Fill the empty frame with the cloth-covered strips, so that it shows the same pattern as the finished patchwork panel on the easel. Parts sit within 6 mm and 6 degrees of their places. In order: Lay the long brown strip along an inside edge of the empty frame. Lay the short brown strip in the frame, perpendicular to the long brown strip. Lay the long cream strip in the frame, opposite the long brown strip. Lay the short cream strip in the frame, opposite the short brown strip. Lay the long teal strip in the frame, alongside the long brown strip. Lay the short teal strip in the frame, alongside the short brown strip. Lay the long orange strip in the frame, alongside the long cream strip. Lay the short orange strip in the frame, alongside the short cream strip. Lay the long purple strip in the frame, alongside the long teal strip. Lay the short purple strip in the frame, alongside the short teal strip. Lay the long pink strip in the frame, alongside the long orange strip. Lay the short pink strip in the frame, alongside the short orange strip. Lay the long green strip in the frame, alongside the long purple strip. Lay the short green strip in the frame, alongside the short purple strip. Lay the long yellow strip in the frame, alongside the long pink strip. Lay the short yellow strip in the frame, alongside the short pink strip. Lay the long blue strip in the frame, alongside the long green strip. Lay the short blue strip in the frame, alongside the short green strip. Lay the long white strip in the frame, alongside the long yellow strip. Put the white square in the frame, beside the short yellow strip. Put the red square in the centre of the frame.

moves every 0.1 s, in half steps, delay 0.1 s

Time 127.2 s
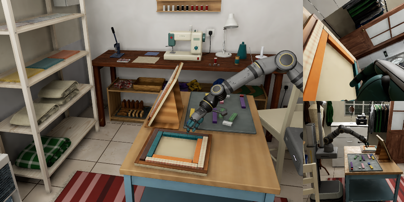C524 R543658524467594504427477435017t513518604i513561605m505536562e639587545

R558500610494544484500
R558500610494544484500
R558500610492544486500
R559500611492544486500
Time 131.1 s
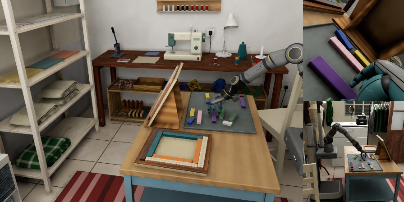C524 R582670587497600501402497520013t513521604i513558605m505536562e656579550

Rt500502500i500498500
Rt501506498i501493498m500500499
Rt501511496i502488496m500500497
Rt501513496i502487496
R494500503m500500497
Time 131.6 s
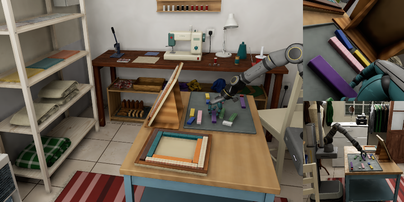C524 R582670587497600501402497520009t513523604i513555605m505537560e656579550

R494490503t501513497m500500497
R493474501
R485456492500500503500m500500497
R472442479
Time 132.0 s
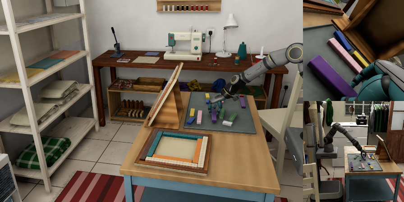C524 R581667587497600501402497520009t513524604i514555605m505537557e656577548

R448444453501502507500
R425454431501502510500m500500498
R407470412500502511500
R399482403500502511500
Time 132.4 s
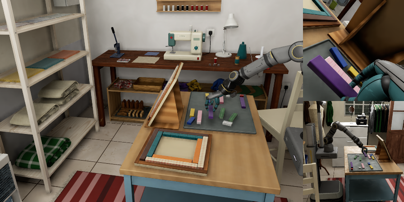C524 R574660580493600502402493521009t513524604i513555605m505537555e655575543

R398490398501502513500m500501499
R396496397502502511500
R398500396502504511500
R398502396502504511500
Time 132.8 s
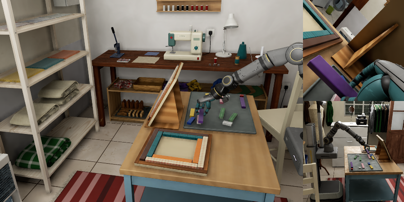C524 R558658564487599503403487521009t513524604i513555605m505537553e648575536

R398502396501504513500
R398500396501502513500
R398500396502502511500
R398502396504502513500
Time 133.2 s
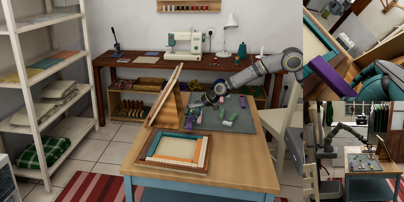C524 R542658547481598504405481523009t513524604i513555605m505538553e638579525

R396502397504502513500
R396502397504502513500
R396504397504504513500
R398506398504502513500
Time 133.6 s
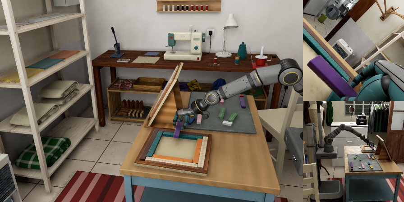C524 R524658528475597506406474524009t513524604i513555605m505538553e626591506

R404510409504502513500
R417514422502502511500
R436518442503502509500
R453520461501500507500
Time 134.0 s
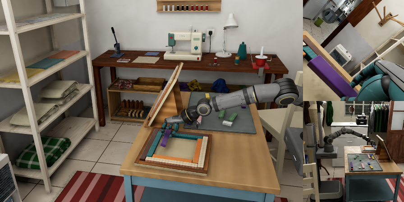C524 R511660515470595508408469525009t513524604i513555605m505538553e621606495

R470516479
hold
hold
hold
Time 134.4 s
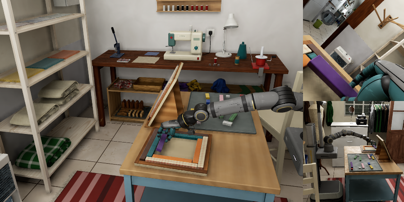C524 R509662512468594508409467524009t513524604i513555605m505538553e620610495

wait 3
R490502504
hold
R491502503
R491502503
hold
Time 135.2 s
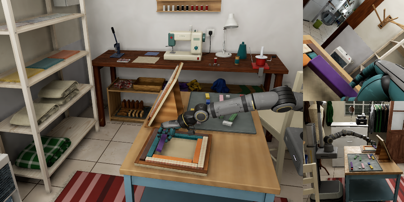C524 R509662512468594508409467524009t513524604i513555605m505538553e620610495

hold
R490504504496504501500
R488508505491506503500
R488510505491506503500
R490512504
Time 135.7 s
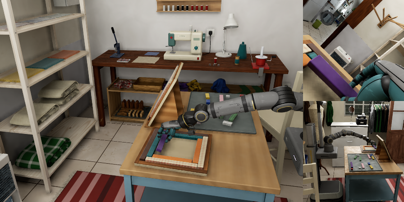C524 R509663512467594507409467526009t513524604i513555605m505538553e620610495

R491510505
R491510508
R491512508501500499500t502513496
R490518504504500499500
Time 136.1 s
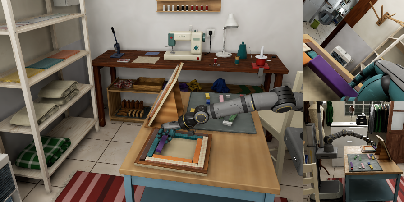C524 R509664513467594505410467528009t513524604i513555605m505538553e619610495

R489520500507500499500
R487520498507500499500t501509498i500491498
R487512498t500503499i500497499
Rt500499500i501500500
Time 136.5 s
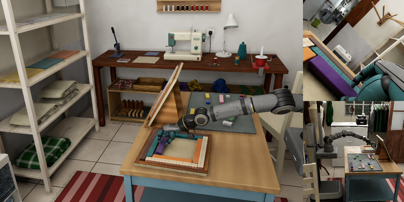C524 R509667513467594508410467527009t513524604i513555605m505538553e619613494

Rt500499500i501501500
Rt500498500i500502500
Rt500498500i500502500
Rt500497500i500502500
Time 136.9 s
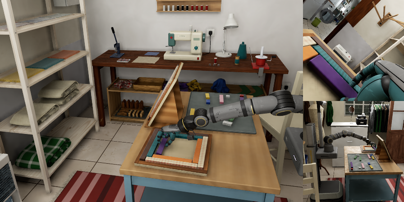C524 R509668513468594508410467527012t513522604i514557605m505538553e619614494

Rm500499502
Rt500498500m500500505
Rm500499506
hold
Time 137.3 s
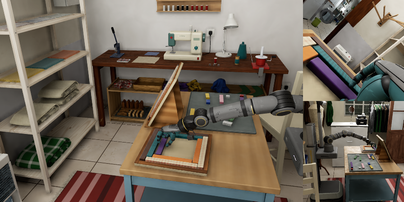C524 R509668513468594508410467526015t513520604i514559605m505537556e619614494

R489498502
R486496502501502501500i499501500
R477494505503502509500
R470496506505500514500m500500502
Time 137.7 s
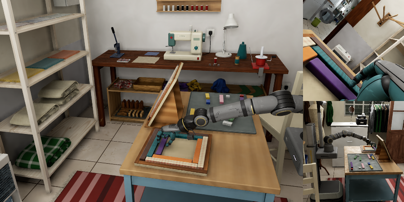C524 R509667513467594509410466527016t513519604i513559605m505536559e619614494

R469498507504500516500
R471500507
R477500505501500507500
R481500504
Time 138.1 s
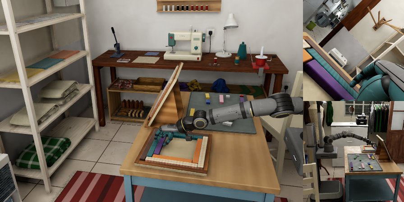C524 R506667513461591510412459526017t513519604i513560605m505536561e619616494

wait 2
Rt500501500
hold
R491500503
R499500501500502500500t500502500
R503492500
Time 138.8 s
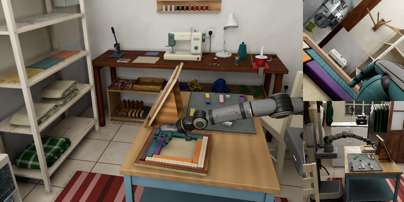C524 R505666514460591511413459526018t513517604i513560605m505536561e618617494

R503476500
R511464515503500497500m500500501
R531460537503502494500t500499500
R556464560505502490500
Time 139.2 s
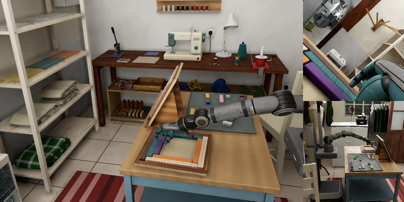C524 R508663514460591511413459526016t513519604i513560605m505536561e620612493

R579476579506502489500
R593488588506500486500
R600496593506500486500
R601500594506498486500
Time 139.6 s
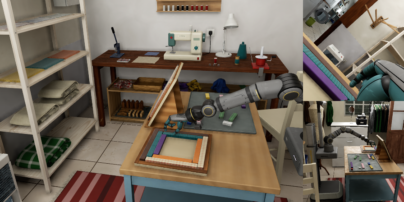C524 R519659525465592514411462526017t513518604i513560605m505536562e625596498

R601502597508498488500
R602502599508498488500
R602502599509500486500
R602502602509500486500
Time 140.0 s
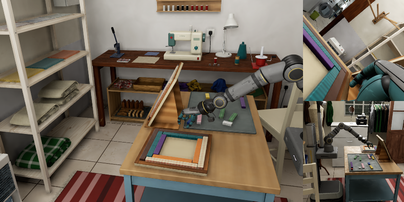C524 R537658540471594518409467524017t513518604i513560605m505536562e633582510

R602502602506500486500
R601502603506500486500
R602502602508500488500
R601502600508500488500
